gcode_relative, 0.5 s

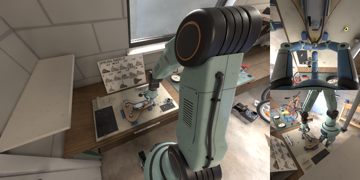R 367 -73 97, 0 0 -100, 88 -47 0, 18, tips 0 -17 132, 15 8 132, -15 8 132. Base. Head -22 51. Camera 43 182 709, 59 -23 -77, -37 -93 0

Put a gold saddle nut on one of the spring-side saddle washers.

G91 G1 X-8.6 Y-32.2 Z0.8 A0.0 B-0.3 C34.0 S21.6
